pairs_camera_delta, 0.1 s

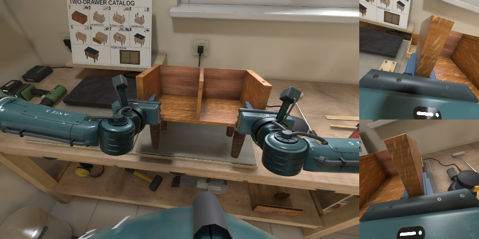R 206 -37 475, 13 -46 88, 99 9 -9, 18. L -93 -64 504, 13 -46 88, 99 9 -10, 18. Base. Head 8 45. Camera 540, 0 -71 -71

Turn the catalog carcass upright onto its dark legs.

R: position x=+0 y=+11 z=+3 rotation rx=+9.5 ry=+0.7 rz=-0.7 grip=-18 | L: position x=+0 y=+11 z=+3 rotation rx=+9.5 ry=+0.7 rz=-0.7 grip=-18 | head pan=+0.1 tilt=+0.0
